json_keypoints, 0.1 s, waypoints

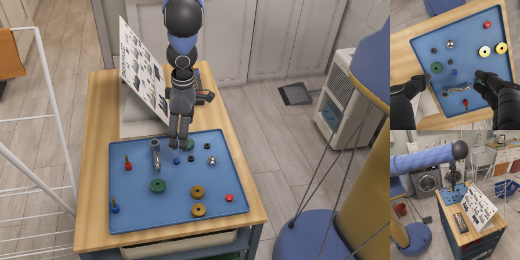R 668 -215 147, 0 0 -100, 53 85 0, 96, tips 0 -65 177, 15 54 178, -15 54 178. Camera 881 475 837, -25 -68 -69, -94 34 0
{"arm": {"points": [668.0, -215.0, 267.1, 637.1, -264.0, 147.2, 698.8, -165.9, 147.1], "thumb": [0.0, -64.6, 177.0], "index": [15.2, 53.7, 178.3], "middle": [-15.2, 53.7, 178.3]}}

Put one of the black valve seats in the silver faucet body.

{"arm": {"points": [648.3, -225.2, 248.3, 619.1, -264.3, 128.3, 677.0, -185.8, 128.3], "thumb": [0.0, -55.6, 176.5], "index": [15.2, 41.8, 171.3], "middle": [-15.2, 41.8, 171.3]}}
